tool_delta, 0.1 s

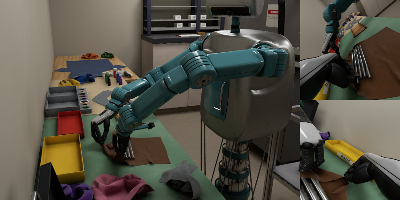R -208 549 1137, 4 93 -37, -88 -14 -46, 0, tips 14 43 125, 21 50 125, 5 47 126. L -115 553 1048, -3 100 4, 52 5 -86, 0, tips 16 -42 121, 21 -56 124, 4 -56 124. Base. Camera 589, 0 31 95, 100 0 0

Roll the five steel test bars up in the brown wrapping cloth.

R498500507t503514495i499490496m500495497 L498506490501500500501t500497499i499503499m500501500
